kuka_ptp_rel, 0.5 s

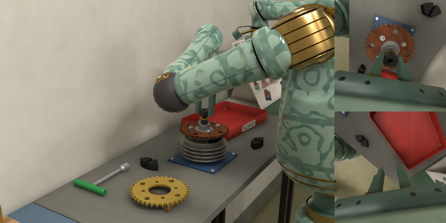R joints 86 72 -82 129 125 -113 35, 352 -302 1058, -1 0 -100, 86 -51 -1, 30. L joints 65 11 -70 103 117 -139 -131, 388 5 996, 0 0 -100, 100 5 0, 30. Torso joints 392. Base. Camera -196 1081 1402, 53 -79 -32, -83 -56 0

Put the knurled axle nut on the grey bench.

R: PTP_REL {A1 -0.05, A2 -0.04, A3 -0.02, A4 -0.03, A5 -0.08, A6 0.04, A7 -0.01}
L: PTP_REL {A1 7.10, A2 2.08, A3 -7.74, A4 -0.02, A5 -1.96, A6 12.61, A7 56.81}
L: GRIP(23.7)
